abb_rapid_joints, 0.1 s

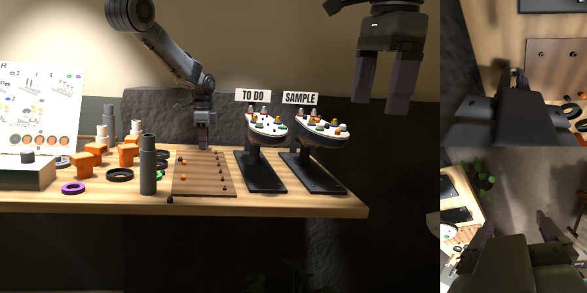R joints 20 -6 -16 82 0 -103 17, 525 -101 286, 0 0 -100, 0 -100 0, 94. L joints 5 5 53 56 -5 -62 -60, 295 540 24, 7 -1 -100, -19 -98 0, 17. Torso joints 710. Base. Camera 239 -600 345, 10 96 -27, 99 -8 6
T_ROB_R: MoveAbsJ [19.5,-5.8,-15.6,82.2,-0.4,-102.5,17.0], vmax, fine, tool0;
T_ROB_R: g_MoveTo 94.0;
T_ROB_L: MoveAbsJ [5.1,5.0,53.4,56.4,-5.1,-61.7,-60.3], vmax, fine, tool0;
T_ROB_L: g_MoveTo 16.6;
Set_torso [710.5];
Set_base [0.0,0.0,0.0];

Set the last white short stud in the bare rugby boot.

T_ROB_L: MoveAbsJ [3.5,3.6,51.7,61.7,-3.7,-64.6,-61.2], vmax, fine, tool0;
T_ROB_L: g_MoveTo 10.0;
